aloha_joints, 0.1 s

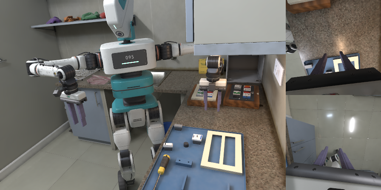R joints 106 63 -101 111 98 -91 -95, 419 -301 174, 0 0 -100, -61 -79 0, 46. L joints 99 78 -102 111 90 -86 1, 395 398 118, 0 1 -100, 52 85 0, 54. Torso joints 383. Base. Camera 1340 -59 666, -92 8 -39, 14 98 -11
[1.731, 1.365, -1.788, 1.936, 1.576, -1.509, 0.021, 0.42, 1.846, 1.104, -1.758, 1.943, 1.708, -1.581, -1.661, 0.36, 0.383, 0.000, 0.000, 0.000]

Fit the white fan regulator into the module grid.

[1.771, 1.164, -1.852, 1.840, 1.622, -1.451, 0.123, 0.42, 1.847, 1.105, -1.757, 1.943, 1.709, -1.581, -1.662, 0.36, 0.383, 0.000, 0.000, 0.000]
